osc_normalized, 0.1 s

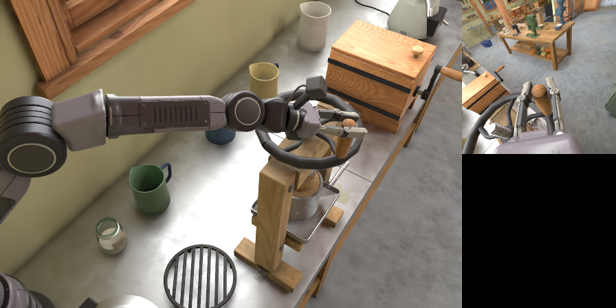R 553 -450 502, 69 -65 -33, -69 -73 0, 23. Camera 46 -582 1005, 52 39 -76, 59 -81 -2

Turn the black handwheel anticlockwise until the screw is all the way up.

[0.097, -0.018, 0.001, -0.009, -0.026, 0.011, 0.70]
